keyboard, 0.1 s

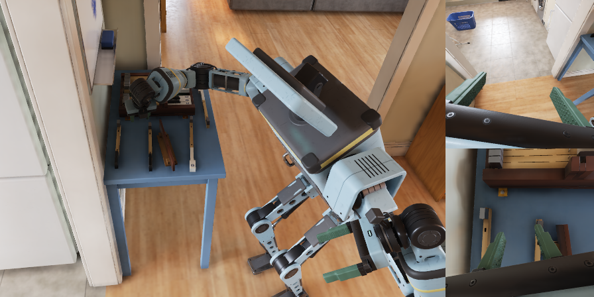R -254 1005 1222, -16 91 39, 92 -1 39, 50. L 291 742 461, -82 57 -3, 12 23 97, 110. Base. Camera 1095, 6 68 73, 100 -8 0

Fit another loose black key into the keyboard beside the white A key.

R> a7 f4 s19 e5
